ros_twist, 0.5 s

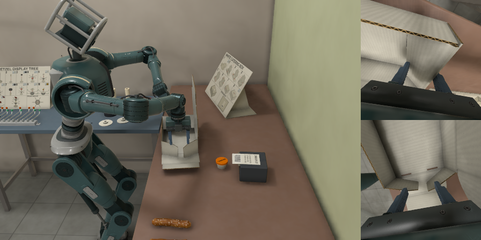R 460 -148 85, 1 0 -100, 100 -2 1, 68. L 469 101 61, 43 -1 -90, 1 100 0, 56. Base. Camera 438 -1432 872, 2 88 -47, 100 -5 -4

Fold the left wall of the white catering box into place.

right_twist: {linear: {x: 0.000, y: 0.000, z: 0.000}, angular: {x: 0.00, y: 0.00, z: 0.00}}
right_gripper: {position: 0.070}
left_twist: {linear: {x: 0.014, y: 0.048, z: -0.058}, angular: {x: 0.00, y: -0.01, z: -0.03}}
left_gripper: {position: 0.007}
cmd_vel: {linear: {x: 0.000, y: 0.000}, angular: {z: 0.000}}
